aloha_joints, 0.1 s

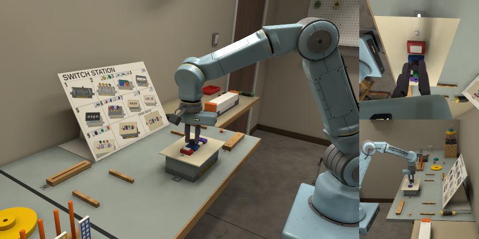R joints -37 24 -11 94 -13 76 76, 488 249 103, -5 3 -100, 96 27 -4, 18. Torso joints 404. Camera 125 903 437, 49 -80 -34, -84 -54 5
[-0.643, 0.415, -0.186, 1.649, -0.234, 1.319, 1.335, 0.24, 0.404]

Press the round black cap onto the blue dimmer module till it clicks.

[-0.643, 0.416, -0.186, 1.651, -0.233, 1.316, 1.336, 0.00, 0.404]
